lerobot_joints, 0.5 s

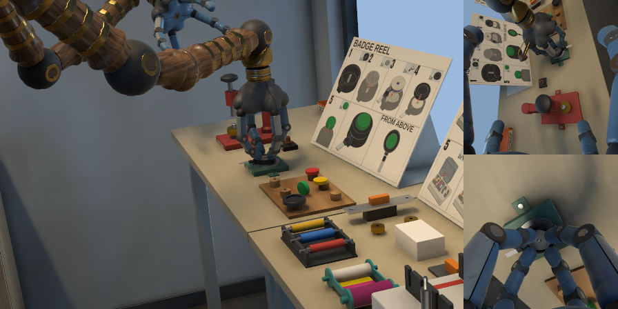R joints -23 39 -17 55 11 -93 115, 702 142 47, 0 0 -100, 21 -98 0, 24, tips 0 -22 178, 21 0 178, 0 21 178, -23 0 179. L joints 60 27 -29 97 76 -111 24, 634 401 297, 30 -78 -56, -93 -38 3, 195, tips 0 110 179, 110 0 179, 0 -110 179, -110 0 179. Torso joints 473. Camera 138 -1574 621, 26 92 -30, 95 -30 -11
{"right_j1.pos": -23.4, "right_j2.pos": 39.3, "right_j3.pos": -16.9, "right_j4.pos": 55.1, "right_j5.pos": 10.7, "right_j6.pos": -93.0, "right_j7.pos": 115.0, "right_grip.pos": 12, "right_thumb_x.pos": 0.0, "right_thumb_y.pos": -22.5, "right_thumb_z.pos": 178.3, "right_index_x.pos": 21.5, "right_index_y.pos": -0.3, "right_index_z.pos": 177.9, "right_middle_x.pos": 0.1, "right_middle_y.pos": 20.7, "right_middle_z.pos": 177.8, "right_ring_x.pos": -22.5, "right_ring_y.pos": -0.5, "right_ring_z.pos": 178.5, "left_j1.pos": 60.3, "left_j2.pos": 26.8, "left_j3.pos": -28.6, "left_j4.pos": 96.5, "left_j5.pos": 76.3, "left_j6.pos": -110.6, "left_j7.pos": 24.4, "left_grip.pos": 100, "left_thumb_x.pos": 0.0, "left_thumb_y.pos": 109.8, "left_thumb_z.pos": 178.8, "left_index_x.pos": 109.9, "left_index_y.pos": 0.0, "left_index_z.pos": 178.8, "left_middle_x.pos": 0.0, "left_middle_y.pos": -109.9, "left_middle_z.pos": 178.8, "left_ring_x.pos": -109.9, "left_ring_y.pos": 0.0, "left_ring_z.pos": 178.8, "t1.pos": 473.4}

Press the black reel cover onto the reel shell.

{"right_j1.pos": -23.2, "right_j2.pos": 39.1, "right_j3.pos": -16.8, "right_j4.pos": 56.9, "right_j5.pos": 10.7, "right_j6.pos": -94.6, "right_j7.pos": 115.1, "right_grip.pos": 25, "right_thumb_x.pos": 0.0, "right_thumb_y.pos": -34.5, "right_thumb_z.pos": 179.5, "right_index_x.pos": 35.2, "right_index_y.pos": 0.7, "right_index_z.pos": 179.5, "right_middle_x.pos": 0.1, "right_middle_y.pos": 35.2, "right_middle_z.pos": 179.2, "right_ring_x.pos": -34.0, "right_ring_y.pos": 0.0, "right_ring_z.pos": 178.7, "left_j1.pos": 60.3, "left_j2.pos": 26.9, "left_j3.pos": -28.6, "left_j4.pos": 96.5, "left_j5.pos": 76.3, "left_j6.pos": -110.6, "left_j7.pos": 24.4, "left_grip.pos": 100, "left_thumb_x.pos": 0.0, "left_thumb_y.pos": 109.8, "left_thumb_z.pos": 178.8, "left_index_x.pos": 109.9, "left_index_y.pos": 0.0, "left_index_z.pos": 178.8, "left_middle_x.pos": 0.0, "left_middle_y.pos": -109.9, "left_middle_z.pos": 178.8, "left_ring_x.pos": -109.9, "left_ring_y.pos": 0.0, "left_ring_z.pos": 178.8, "t1.pos": 473.2}
